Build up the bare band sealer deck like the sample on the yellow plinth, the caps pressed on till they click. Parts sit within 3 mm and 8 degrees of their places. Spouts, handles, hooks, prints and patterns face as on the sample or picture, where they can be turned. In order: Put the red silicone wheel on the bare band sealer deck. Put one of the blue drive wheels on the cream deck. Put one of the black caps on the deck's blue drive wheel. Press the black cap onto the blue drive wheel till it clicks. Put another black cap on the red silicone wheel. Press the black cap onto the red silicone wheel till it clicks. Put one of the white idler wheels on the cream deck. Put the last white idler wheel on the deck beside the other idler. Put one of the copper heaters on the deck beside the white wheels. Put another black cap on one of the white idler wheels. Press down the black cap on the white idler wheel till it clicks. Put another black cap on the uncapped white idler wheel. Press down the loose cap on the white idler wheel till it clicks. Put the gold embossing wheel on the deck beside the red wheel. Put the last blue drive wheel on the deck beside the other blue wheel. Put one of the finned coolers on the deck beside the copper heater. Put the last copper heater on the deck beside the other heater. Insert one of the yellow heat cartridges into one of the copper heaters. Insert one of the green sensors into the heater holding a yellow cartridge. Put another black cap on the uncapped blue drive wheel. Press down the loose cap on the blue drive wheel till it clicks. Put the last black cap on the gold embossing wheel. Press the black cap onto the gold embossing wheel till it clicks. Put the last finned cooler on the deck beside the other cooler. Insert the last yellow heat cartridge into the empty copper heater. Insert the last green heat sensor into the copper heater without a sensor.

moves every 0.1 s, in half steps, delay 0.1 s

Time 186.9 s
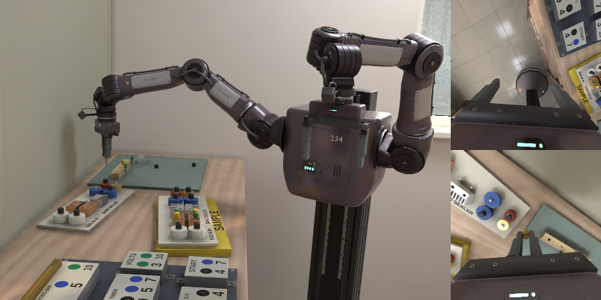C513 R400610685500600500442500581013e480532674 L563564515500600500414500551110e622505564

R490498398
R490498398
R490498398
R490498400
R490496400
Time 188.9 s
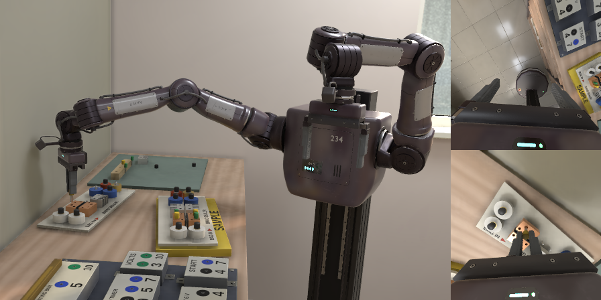C513 R391621614500600500442500581013e471545636 L563564515500600500414500551110e623505564

R504510504
R504506500
R504506500
R504506500
hold
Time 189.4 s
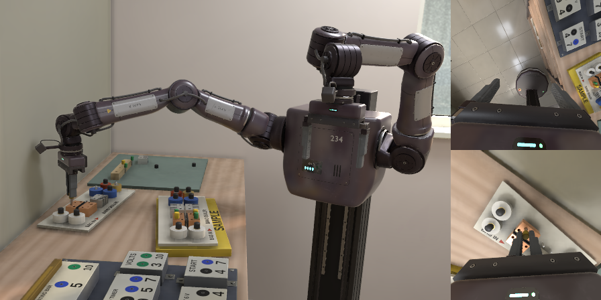C513 R391624614500600500442500581013e471546637 L563564515500600500414500551110e623505564

R504498502
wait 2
R504506502
R504516502
R504522502
R504518502500500500510
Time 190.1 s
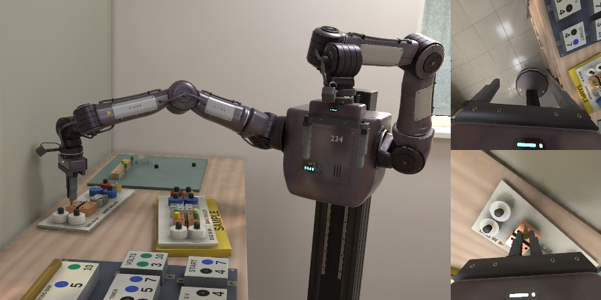C513 R391627615500600500442500581013e470547637 L563564515500600500414500551110e623505564

R504510502
hold
hold
hold
hold
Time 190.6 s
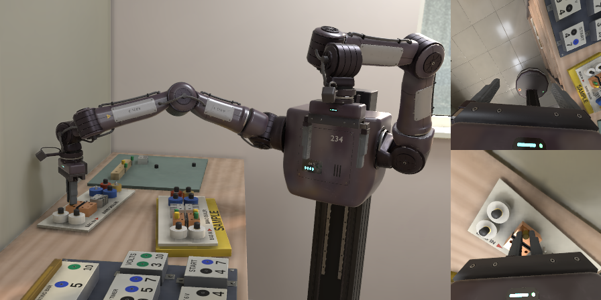C513 R391629615500600500442500581022e470548637 L563564515500600500414500551110e623505564

hold
hold
R504484502
R504470504
R507454518500498500500
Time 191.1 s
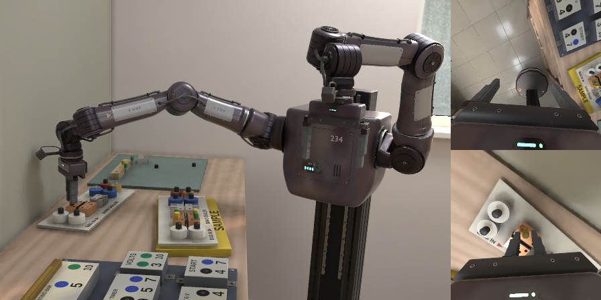C513 R391628615500600500442500581023e470548637 L563564515500600500414500551110e623505564

R510442539500494500500
R514450569500486500500
R520468591500480500500
R520484603500478500500
R520492603500476500500
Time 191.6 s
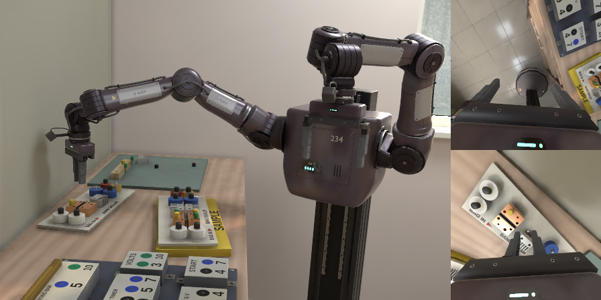C513 R393617631500600500432500574023e473538646 L563564515500600500414500551110e623505564

R520498601502474500500
R520498601502474500500
R520498603500476500500e517482549
R520496603500476500500
R520496603500476500500
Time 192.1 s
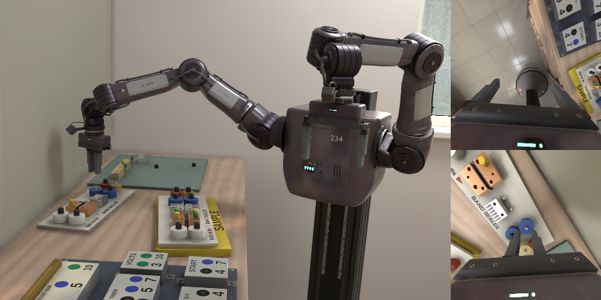C513 R398617660500600500417500556023e477531664 L563564515500600500414500551110e623505564

R520498603500476502500
R518498603502474502500
R518498603502474500500
R518498601500476500500
R520498601500476500500
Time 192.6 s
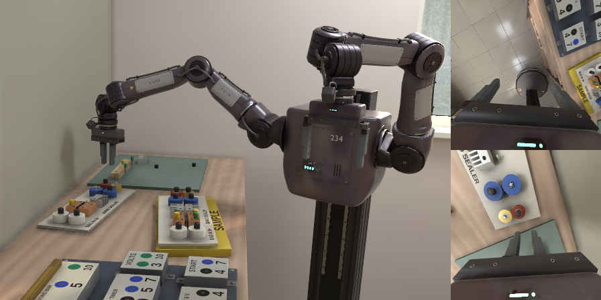C513 R402617688500600500406500534023e482529675 L563564515500600500414500551110e623505564

R520496603502476500500
R520498603502476500500
R518502603500474502500
R518504599500476502500
R518512591500482500500
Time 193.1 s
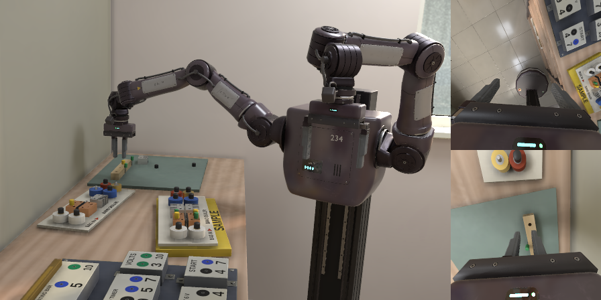C513 R407617716500600499401500511023e484532683 L563564515500600500414500551110e623505564

R515520577502488500500
R511524549
R505520522
R504510506
R504502502
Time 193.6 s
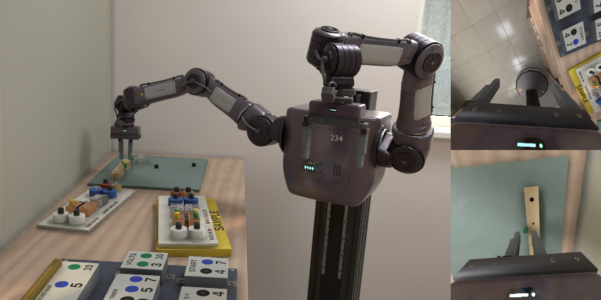C513 R409623731500600500400500503023e482539689 L563564515500600500414500551110e623505564

hold
hold
R502512500
R502524500
R504528500
R504526502
